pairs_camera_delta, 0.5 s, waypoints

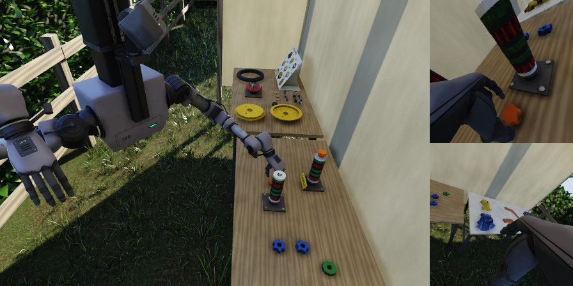R -398 99 641, 0 79 62, 70 44 -56, 96, tips 15 -12 123, 26 105 124, 5 106 125, -16 106 122, -40 102 103. L 317 191 1369, 1 79 61, -73 -41 55, 37, tips 15 -11 124, 24 -82 126, 5 -44 74, -11 -40 66, -27 -38 59. Base. Camera 1867, 0 -79 -62

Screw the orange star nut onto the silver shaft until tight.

L: position x=+0 y=+9 z=+7 rotation rx=+0.1 ry=-0.1 rz=+0.0 grip=-12 thumb thumb_x=+0 thumb_y=-9 thumb_z=+0 index index_x=-1 index_y=+10 index_z=+0 middle middle_x=+0 middle_y=+0 middle_z=+0 ring ring_x=+0 ring_y=+0 ring_z=-1 little little_x=+0 little_y=+0 little_z=+0 | base forward=+0 left=+0 turn_left=+0.0
